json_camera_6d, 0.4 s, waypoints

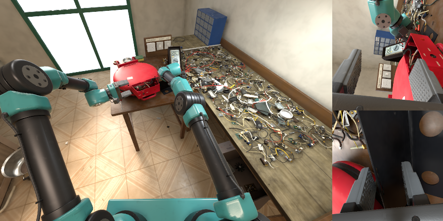R 22 -244 1093, -15 13 98, 44 90 -5, 40. L -232 -137 824, 86 -39 34, 0 66 75, 70. Camera 739, 0 -66 -75
{"right": {"position": [0.022, -0.244, 1.093], "rotation": [0.887, -0.420, 0.191, 0.436, 0.898, -0.054], "gripper": 0.040}, "left": {"position": [-0.232, -0.137, 0.824], "rotation": [0.511, 0.648, -0.565, 0.000, 0.657, 0.754], "gripper": 0.070}}

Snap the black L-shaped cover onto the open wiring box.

{"right": {"position": [0.021, -0.243, 1.099], "rotation": [0.887, -0.417, 0.200, 0.434, 0.900, -0.046], "gripper": 0.040}, "left": {"position": [-0.232, -0.137, 0.825], "rotation": [0.510, 0.649, -0.565, 0.000, 0.657, 0.754], "gripper": 0.070}}
